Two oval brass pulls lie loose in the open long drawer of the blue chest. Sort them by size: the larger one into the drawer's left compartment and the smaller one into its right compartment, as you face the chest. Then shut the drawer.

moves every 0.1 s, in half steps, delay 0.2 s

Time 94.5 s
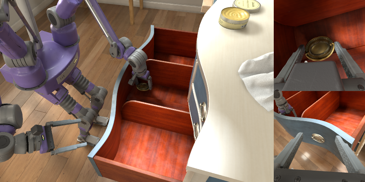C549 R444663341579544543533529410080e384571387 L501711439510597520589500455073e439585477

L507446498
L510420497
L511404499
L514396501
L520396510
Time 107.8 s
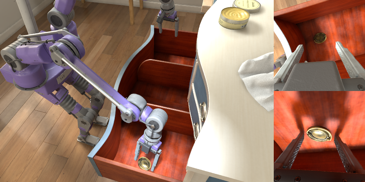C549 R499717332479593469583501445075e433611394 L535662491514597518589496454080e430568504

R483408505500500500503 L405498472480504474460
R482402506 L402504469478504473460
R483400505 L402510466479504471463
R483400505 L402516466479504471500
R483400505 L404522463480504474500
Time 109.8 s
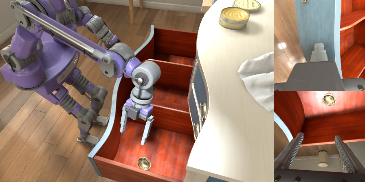C549 R490662334479593469583501444078e415580403 L483680460561577481567437461000e401557510

L541500487500498497500
L560500481
L584500474498500496500
L597500470498500496500
L608500466498500493500
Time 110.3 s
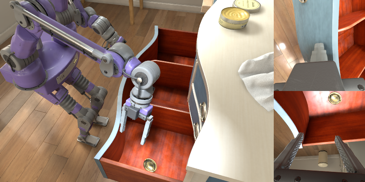C549 R490662334479593469583501445078e415580403 L491680457562577481567437461000e405558507

L612500464
L615500463498500493500
L615500463
L614498465498498493500
L615498463
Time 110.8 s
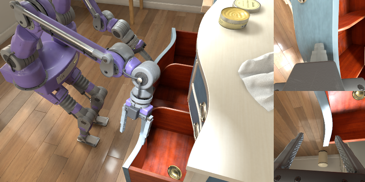C549 R490662334479593469583501445078e415580403 L518681449564574480565434462000e419563499

L615498463498500493500
L612498464
L608498466498500493500
L603498466
L589498471498500493500
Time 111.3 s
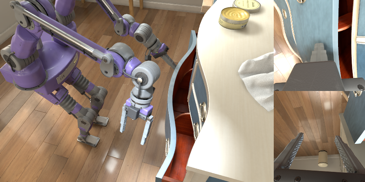C549 R490662334479593469583501445078e415580403 L545681441566572480563432463000e434573492

L573498476
L552498482
L538498487
L527498491
L521498493
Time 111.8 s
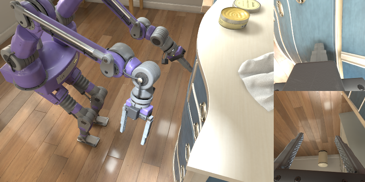C549 R490662334479593469583501445078e415580403 L564681435568571479561430463000e445584488

L516498492498500496500
hold
hold
L498496499498500496510
L477492507498500496531
L441486517
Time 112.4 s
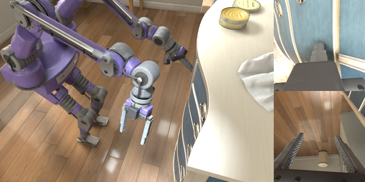C549 R490662334479593469583501444078e415580403 L565681435567571479562431463000e445584488

L413476526500498497540
L405468530498498499540
L411468529500500500540
L431476522500500500539
L453482514
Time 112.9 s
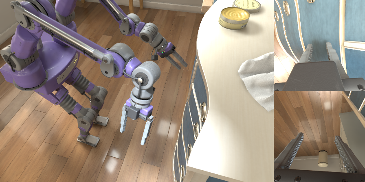C549 R490662334479593469583501444078e415580403 L549676440569569479560429464040e435573492

L477490507
hold
hold
hold
hold
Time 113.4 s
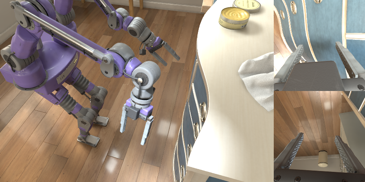C549 R490662334479593469583501444078e415580403 L538672443569569479560429464079e426567496

hold
hold
hold
hold
hold
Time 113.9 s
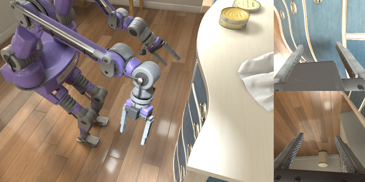C549 R490662334479593469583501445078e415580403 L538672443569569479560429464079e426567496

hold
hold
hold
hold
hold
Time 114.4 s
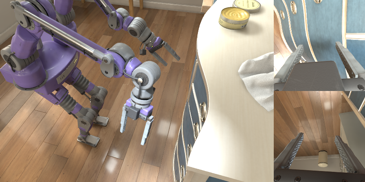C549 R490662334479593469583501445078e415580403 L538672443569569479560429464079e426567496

done
